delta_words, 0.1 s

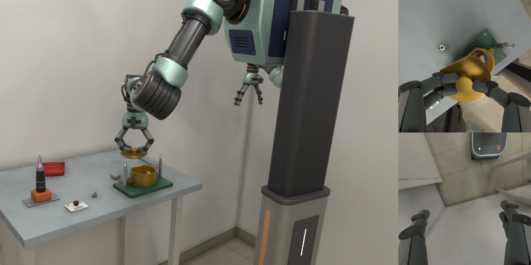R 269 277 1688, 0 100 0, -86 0 -51, 126, tips 0 -75 146, 12 74 147, -12 74 147. L -197 396 1150, 0 100 0, 100 0 -2, 22, tips 0 20 129, 12 -18 131, -12 -19 131. Base. Camera 1380, 2 26 97, 100 -8 0

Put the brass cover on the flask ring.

R right 1 tipaway 0 L right 29 down 22 away 10 ccw 13 close 15t500482490i500518490m500516491 B500500500
